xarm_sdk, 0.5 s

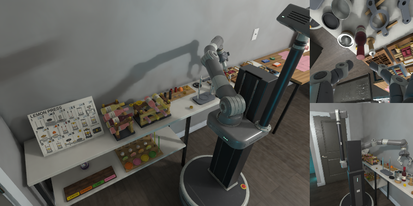R -469 -520 1018, -36 26 -90, -64 -77 3, 40, tips 0 -33 176, 30 124 157, 0 31 178, -30 124 157. Base. Camera 911 565 1906, -39 -68 -62, -86 50 -1
arm.set_servo_cartesian([-468.9, -520.0, 1018.2, 178.3, 26.1, -40.2])
arm.set_gripper_position(224)
arm.move_thumb(0.0, -32.8, 175.7)
arm.move_index(30.3, 124.4, 157.1)
arm.move_middle(0.0, 30.6, 178.0)
arm.move_ring(-30.3, 124.4, 157.1)
base.move(0.0, 0.0, 0.0)

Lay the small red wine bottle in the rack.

arm.set_servo_cartesian([-466.0, -521.6, 991.2, 177.8, 25.9, -39.9])
arm.set_gripper_position(223)
arm.move_thumb(0.0, -32.9, 175.6)
arm.move_index(30.3, 124.3, 157.5)
arm.move_middle(0.0, 30.9, 177.9)
arm.move_ring(-30.3, 124.2, 157.1)
